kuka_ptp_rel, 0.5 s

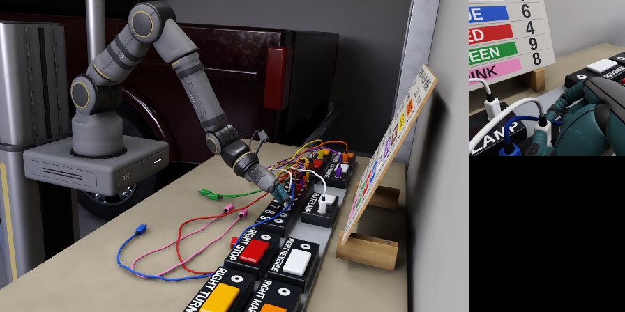R joints 10 38 12 115 30 -35 35, 598 -16 58, 63 35 -69, 52 -85 4, 4, tips 16 27 91, 15 49 92, 6 38 52. Torso joints 566. Base. Camera 777 -897 432, -33 90 -29, 93 36 6

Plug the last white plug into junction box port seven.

PTP_REL {A1 0.13, A2 1.52, A3 0.13, A4 -0.29, A5 -0.92, A6 -1.12, A7 0.71}
GRIP(0.0)
